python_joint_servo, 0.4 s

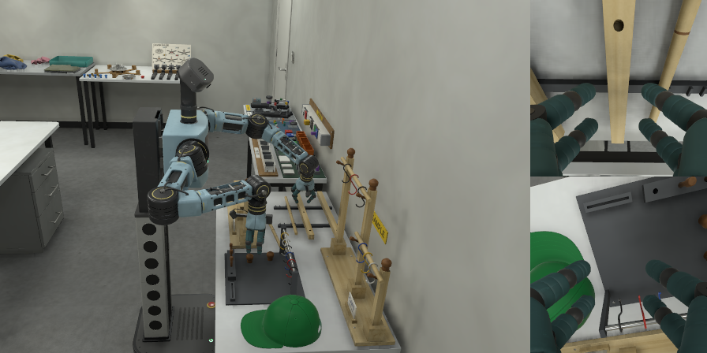R joints 106 111 -107 134 84 -93 -54, 293 -407 197, 0 0 -100, 21 98 0, 47, tips 19 -32 131, 19 31 131, -19 31 131, -19 -31 131. L joints 85 13 -114 57 85 -80 47, 568 181 73, 0 34 -94, -100 0 0, 39, tips 19 27 131, 19 -28 131, -19 -28 131, -19 28 131. Torso joints 702. Base. Camera 158 -1715 1060, 11 90 -42, 99 -10 5
right.servo_j([1.857, 1.945, -1.864, 2.346, 1.473, -1.623, -0.951])
right.gripper.move(0.047)
right.move_thumb(0.019, -0.032, 0.131)
right.move_index(0.019, 0.031, 0.131)
right.move_middle(-0.019, 0.031, 0.131)
right.move_ring(-0.019, -0.031, 0.131)
left.servo_j([1.487, 0.234, -1.998, 0.996, 1.489, -1.398, 0.818])
left.gripper.move(0.039)
left.move_thumb(0.019, 0.027, 0.131)
left.move_index(0.019, -0.028, 0.131)
left.move_middle(-0.019, -0.028, 0.131)
left.move_ring(-0.019, 0.028, 0.131)
torso.move(0.702)
base.move(0.000, 0.000, 0.000)

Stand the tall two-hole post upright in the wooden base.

right.move_index(0.019, 0.032, 0.131)
left.servo_j([1.387, 0.166, -2.001, 0.858, 1.461, -1.339, 0.786])
left.move_ring(-0.019, 0.028, 0.132)
